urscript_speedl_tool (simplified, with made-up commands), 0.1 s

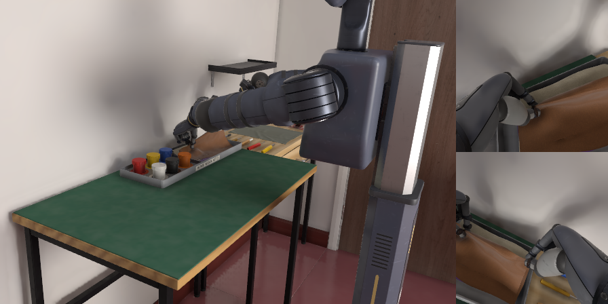R -4 426 1724, -24 96 -13, -86 -15 49, 0, tips 14 41 124, 17 51 126, 7 45 63, -10 43 56, -22 42 51. L -120 495 1592, 15 94 31, 87 2 -50, 0, tips 15 -38 125, 17 -51 126, 6 -45 63, -10 -43 56, -22 -42 51. Base. Camera 541, 2 31 95, 100 -5 0

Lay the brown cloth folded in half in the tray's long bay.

right: speedl(in_tool([-0.010, 0.007, -0.003, 0.00, 0.00, 0.00]), a=5)
right: rq_move(255)
right: set_thumb([0.000, 0.000, 0.000])
right: set_index([0.000, 0.000, 0.000])
right: set_middle([0.000, 0.000, 0.000])
right: set_ring([0.000, 0.000, 0.000])
right: set_little([0.000, 0.000, 0.000])
left: speedl(in_tool([0.002, -0.001, -0.042, 0.03, 0.00, 0.01]), a=5)
left: rq_move(255)
left: set_thumb([0.000, 0.000, 0.000])
left: set_index([0.000, 0.000, 0.000])
left: set_middle([0.000, 0.000, 0.000])
left: set_ring([0.000, 0.000, 0.000])
left: set_little([0.000, 0.000, 0.000])
set_base([0.000, 0.000, 0.00])
